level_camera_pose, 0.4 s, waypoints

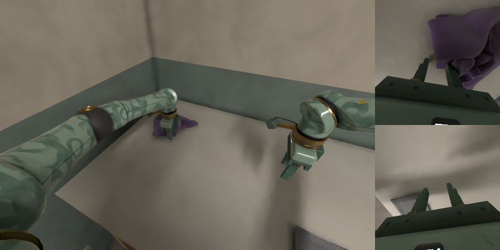R 298 409 283, 0 100 0, 45 0 90, 46. L -77 529 565, 2 100 9, 24 -9 97, 42. Base. Head 26 40. Camera 1352, 0 64 77, 100 0 0
R575602321500600500545500590046 L481632391502600509524491597042 B500500500 E500500

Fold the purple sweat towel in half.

R575602321500600499545501590045 L482632391501600509512491599042 E499500
